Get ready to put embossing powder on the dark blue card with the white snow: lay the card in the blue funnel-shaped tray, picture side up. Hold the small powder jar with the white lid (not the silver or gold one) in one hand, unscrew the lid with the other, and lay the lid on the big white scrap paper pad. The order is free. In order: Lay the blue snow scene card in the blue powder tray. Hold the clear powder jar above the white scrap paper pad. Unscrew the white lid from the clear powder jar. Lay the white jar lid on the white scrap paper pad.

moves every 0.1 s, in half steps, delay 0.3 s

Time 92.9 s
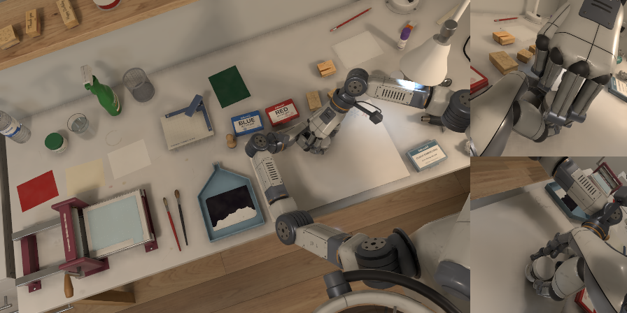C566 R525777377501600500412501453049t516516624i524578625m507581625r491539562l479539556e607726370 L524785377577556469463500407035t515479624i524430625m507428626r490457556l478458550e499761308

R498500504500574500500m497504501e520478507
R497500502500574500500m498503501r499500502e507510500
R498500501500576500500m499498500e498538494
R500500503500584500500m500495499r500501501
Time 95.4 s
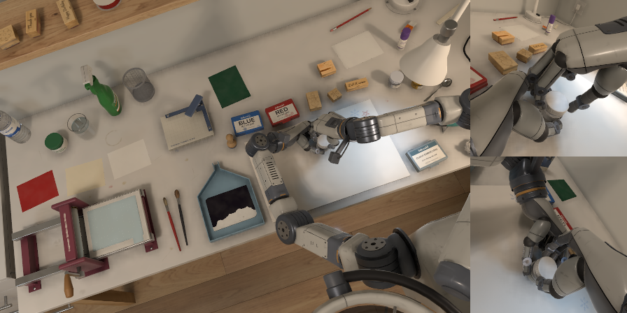C566 R524778377500600500421500561034t516522624i524570625m506572625r490540562l479539556e612729371 L525785377577556469462500407035t516479624i524430625m507428626r490457556l478458550e499761308

R500502503498422501500
R500502503500424500500t498513497r500501497l500501498 Li499508498m499510497
R500502503500422500500
R500500503498418501500
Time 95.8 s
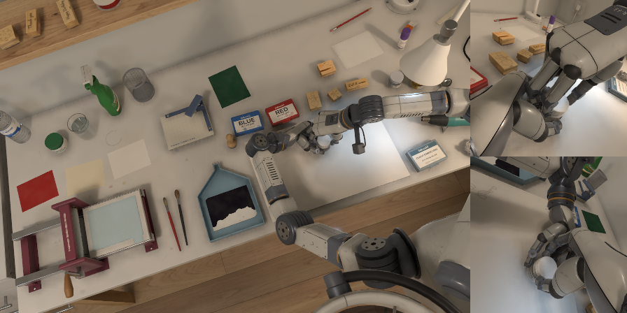C566 R525778377501600500400501507034t516522624i524570625m506572625r490540559l479539554e616727372 L525785377577556469463500407035t516479624i524430626m507428626r490457556l478458550e499760308

R498502501500416503500
R497498500500436503500m501493498r499501499l500501499
R498492501
R498492501e491484502
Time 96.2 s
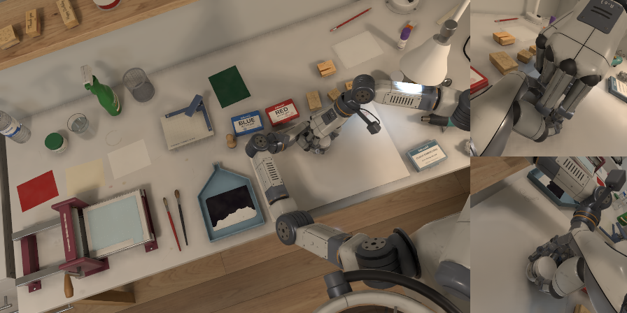C566 R525778377501600500410501457033t516522624i524570625m505572625r490541557l479540552e610729370 L525785377577556470463501407035t516478624i524429625m506428626r490457556l478458550e499761308

Rt499514497r500502499l500501499e498488504
hold
R498498501500500500500
R498498501
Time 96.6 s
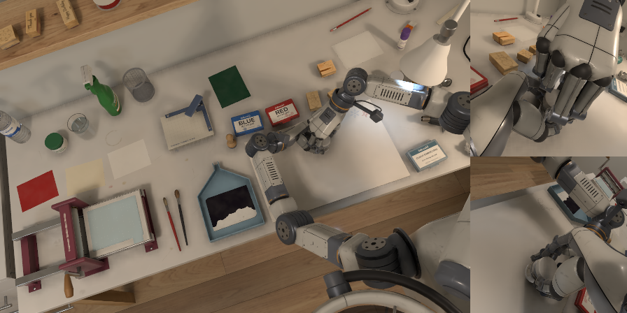C566 R525777377500600500420500440034t515522624i524569625m506572625r490542556l478541551e602728368 L525785378577556469463500407034t516479624i524430625m506428626r490457556l478458550e499760308

hold
hold
hold
R502490499500508500500
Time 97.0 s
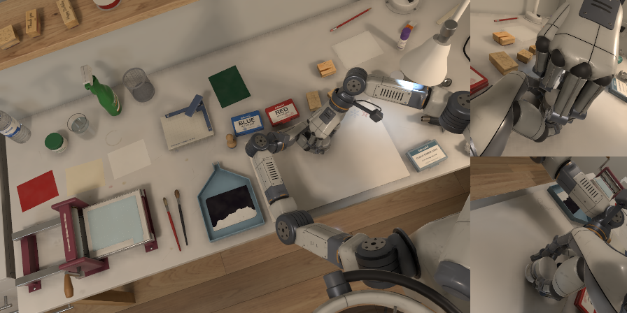C566 R525777377500600500420500440034t514522624i524569625m506572625r490543556l478542550e602727368 L524785378577556469463500407034t516479624i524430625m506428626r490457556l478458550e499761308

R504482495500516500500
R510482490500524500500
R517490482500530500500
R523496477500534500500
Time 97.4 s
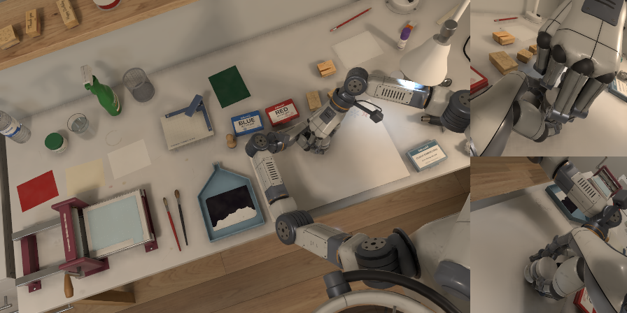C566 R525775377500600500418500443033t514522624i524569625m506572625r490543556l478542550e603727368 L525785377577556469463500407035t516479624i524430625m506429626r490457556l478458550e499761308

R525500473500534500500 L498500501
R527500472500536500500 L483488511500492500500
R527504472499536498500t502514498 L466474521500482500500
R524514472497536500500e539486505 L460462530500474500500
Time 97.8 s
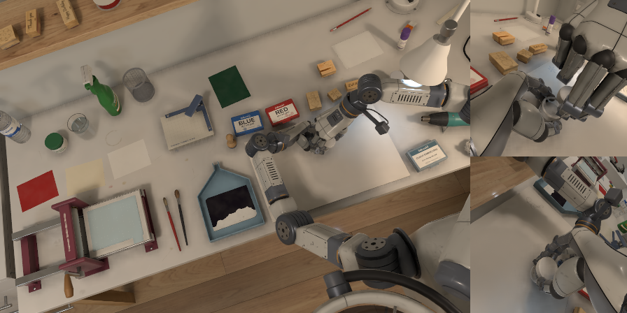C566 R529773373500600501407500463033t513522624i524569625m506572625r490543556l478542550e614726371 L524785377577556469463500407035t516479624i524430625m506429626r490457556l478458550e499761308

R524524472497534500500 L464460538500470500500
R525536473500532500500 L464462545500466500500
R522542476500528500500 L466464548500464500500
R515542481498520501500 L469466549500464500500
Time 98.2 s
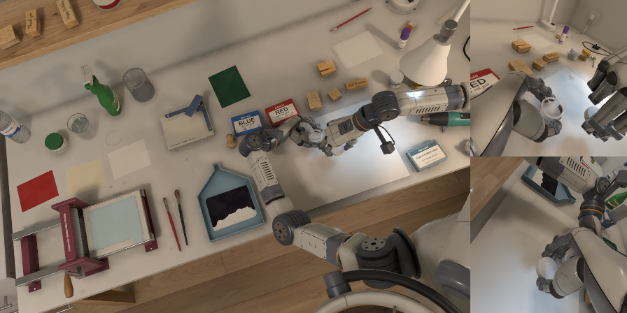C566 R534775367500600500401500489034t514522625i524569625m506572625r490543556l478542550e624724373 L518780383581556480476500403035t515479624i524430625m506429626r490457556l478458550e497759308

R509538488498512501500 L471472547500464500500
R504532495499506498500 L471482547500462500500
R502524499t501511498i500496499m500494499 L474488545500462500500
Rt500504500i500499500m500498500 L477496545500462500500e500506493
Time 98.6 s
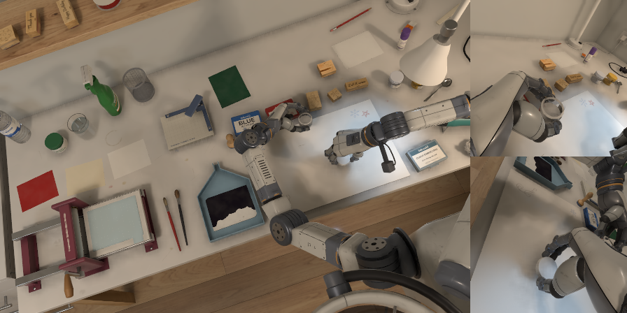C566 R538784362499600500400499507034t514522625i524569625m506572625r490543556l478542550e629727373 L511772394583556502503500400035t515479624i524430625m506429626r490457556l478458550e495757308

Rt500499500i500501500m500501500 L478500544500462500500
R500508500500500500500t500497500i500503500m500503500 L477504543500462500500
Rt500495500i500505500m500505500 L478502544501462502500
R503506500t501487500i500514500m500513500r500498504l500498504 L478502544500462500500
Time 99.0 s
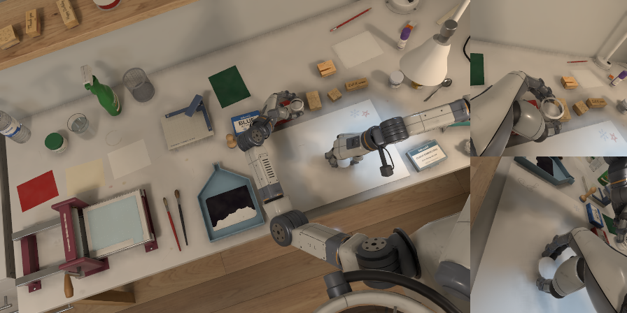C566 R538787362500600500400500508034t514521625i524570626m506572626r490543556l478542550e629730372 L505770405579556525531500405035t515479624i524430625m506429626r490457556l478458550e495758307

R503504500t501491500i500508500m500508500r500499503l500499503 L478502544500462500500
R504486499501502502500t501485499i499513499m500514499r500498507l501498506 L478502544500462500500
R506468501504502505500t501489499i499509499m500510499r500500504l501499503 L481502545500464500500
R509456498506504511500t500496500i500504500m500503500r500500504 L480504546500462500500
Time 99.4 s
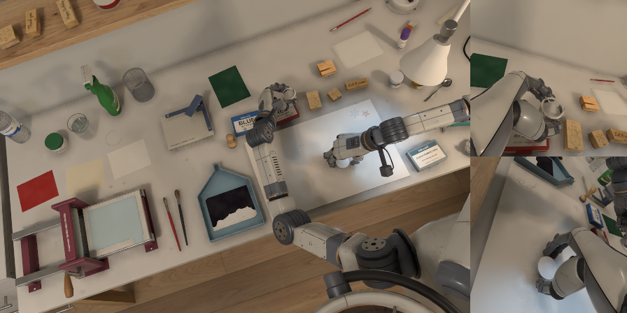C566 R538787362500600500400500508048t514516625i524578626m506580625r490542558l478541552e629730372 L500770415569556546556500417035t515479624i524430625m506429626r490457556l478458550e497759308

R515456496508508517500t500502500i500499500m500496500r500500502l500500502 L480506546500462500500
R516458495510510520500i501497501r500500502e543496497 L477514545500462500500
R518462494511510522500t500503500i500498500m500497500r500500502 L473524543498462501500
R520462493511510524500r500500502l500500502 L472538542498466501500
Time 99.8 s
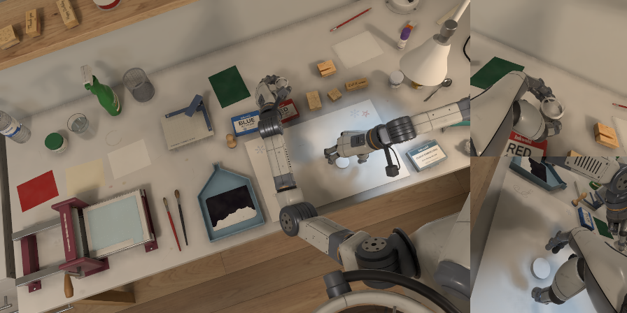C566 R540780362494600503401494511068t515505624i523587625m506589625r490542563l478539556e632729373 L495771426554556564577500436035t515479624i524430625m506429626r490457556l478458550e502760313

R521464494512512526500r500499501 L475546539500470500500
R521464494512512526500r500499501l501500501 L481548532498478501500
R518466494513510523500 L491546524497486502500
R510478497508506514500 L498538517494492502500
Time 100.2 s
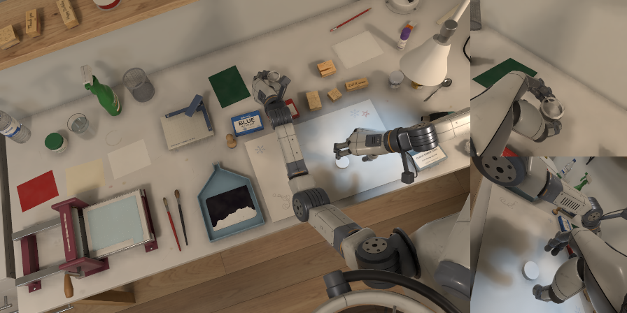C566 R544771361475596514406473518061t515508624i524585625m506585625r490541565l478539559e644731370 L488778437534556576591500460035t515479624i524430625m506429626r490457556l478458550e512757325

L503530510491496502500
R500500500 L501516504
R500502500500500500500
hold
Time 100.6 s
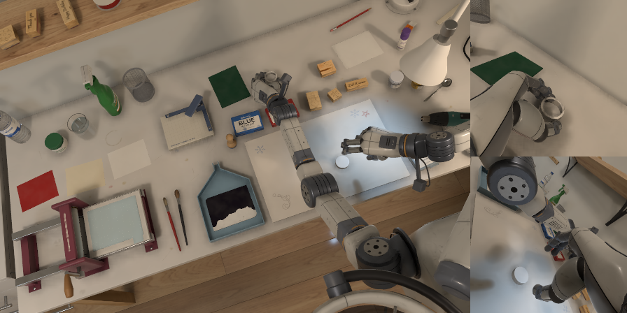C566 R546765360465591522410461521061t515509624i523585625m506585625r490540566l479539559e649734368 L487785441528558576594500466035t515479625i524430625m506429626r490457556l478458550e516753330

R500500500
hold
hold
hold
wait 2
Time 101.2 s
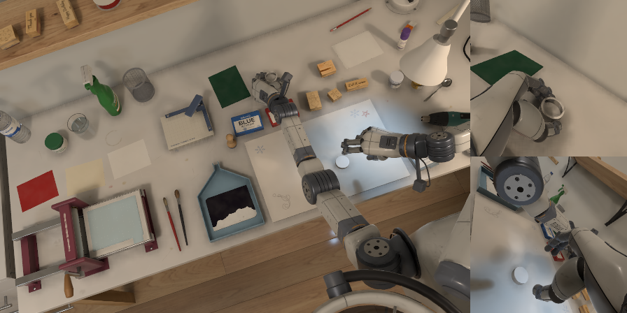C566 R546765360465591522410461521061t515509624i523585625m506585625r490540566l479539559e649735368 L487786441527559576594500466035t515479625i524431625m506429626r490457556l478458550e517751332

hold
Lt501485497i499506499m500508498l500500501
Lt500493499i499500500m500502499r500502503l501502502
Lt500505500i500491501m500493500r500502507l501501504
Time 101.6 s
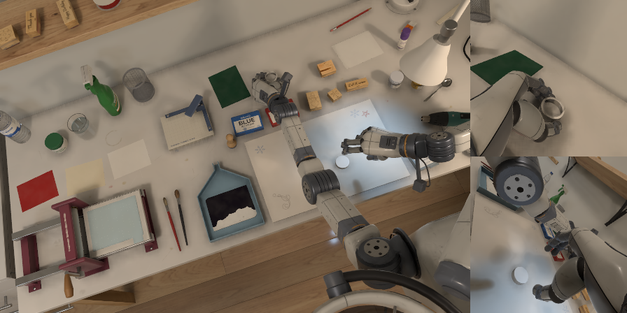C566 R546765360465591522410461521061t515509624i523585625m506585625r490540566l479539559e649735368 L487786441527559576594500466035t515479625i524431625m506429626r490457556l478458550e517751332

Lt499510500i500487500m500489500r500502506l501502508
Lt499511500i500488500m500489500
L500502500i500494500m500491500r500500502
Lt500503500r500500502
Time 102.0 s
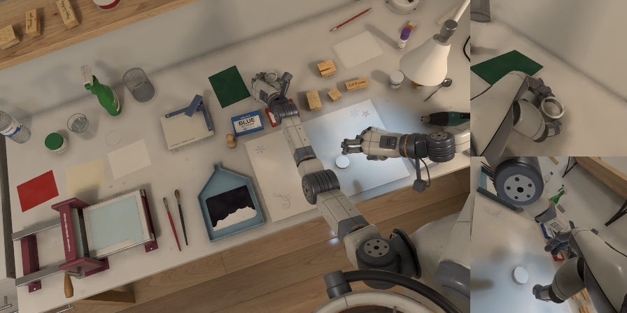C566 R546765360465591522410461521061t515509624i523585625m506585625r490540566l479539559e649735368 L487786441527559576594500466040t516481625i523426626m506425625r490459560l478460553e517751332

Lm499496500l500500501
L498496497t500502500i500498500m499495500r500500502
L492484483
L488468471m500498500
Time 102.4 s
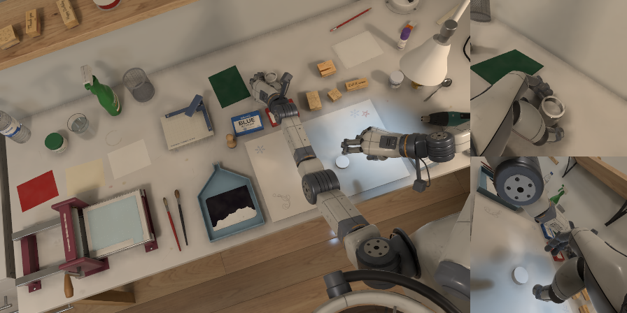C566 R546765360465591522410461521061t515509624i523585625m506585625r490540566l479539559e649735368 L487787441527560576594500466059t515490625i524417626m507416625r490459564l479461559e517751332

L489456466m500502500r500501501
L490450467
L489448466
L486446465
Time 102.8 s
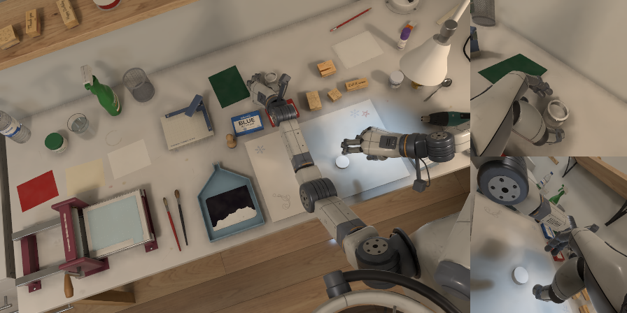C566 R546766360465591522410461521061t515509624i523585625m506585625r490540566l479539559e649735368 L485782437527560576594500466063t515492625i524415626m506412625r490459565l478461560e515755328

L486440465
L490446470
L495470484
L499494496
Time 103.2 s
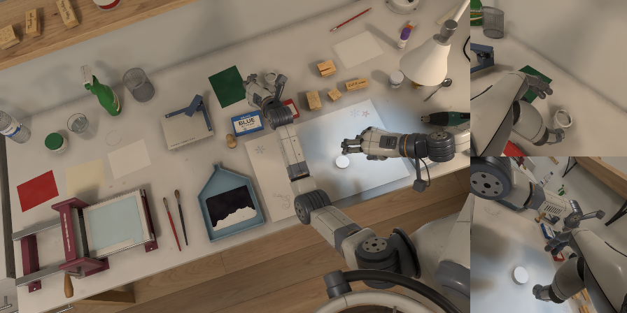C566 R546766360465591522410461521061t515509624i523585625m506585625r490540566l479539559e649735368 L482770429527560576594500466062t515492625i524415626m506414625r490460566l478461560e511760321

hold
hold
hold
hold
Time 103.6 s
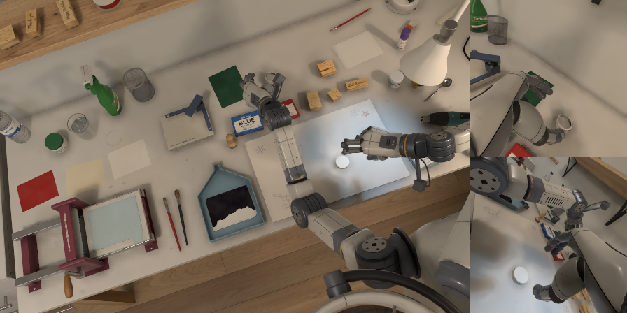C566 R546766360465591522410461521061t515509624i523585625m506585625r490540566l479539559e649735368 L481765426527560575594500466062t515492625i524415626m506414625r490460566l478461560e509760319

hold
hold
hold
hold
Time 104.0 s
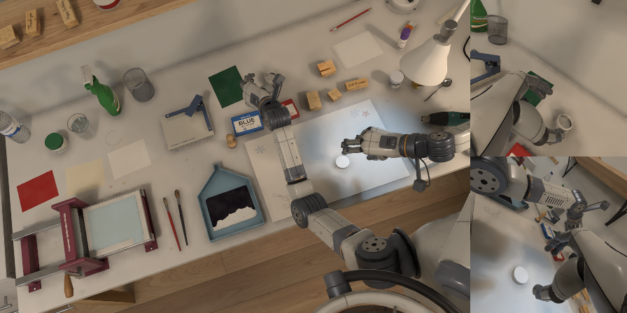C566 R546766360465591522410461521061t515509624i523585625m506585625r490540566l479539559e649735368 L481765426527560575594500466062t515492625i524415626m506414625r490460566l478461560e509760319

hold
hold
hold
hold
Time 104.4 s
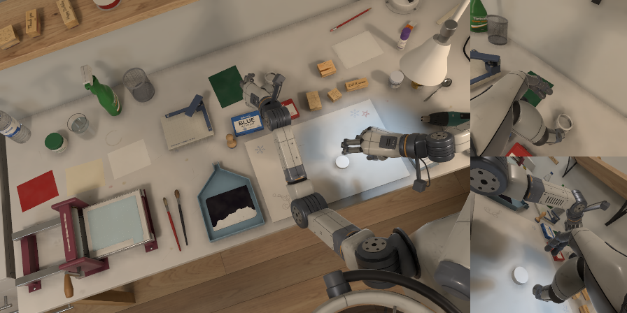C566 R546766360465591522410461521061t515509624i523585625m506585625r490540566l479539559e649735368 L481765426527560575594500466062t515492625i524415626m506414625r490460566l478461560e509760319

done
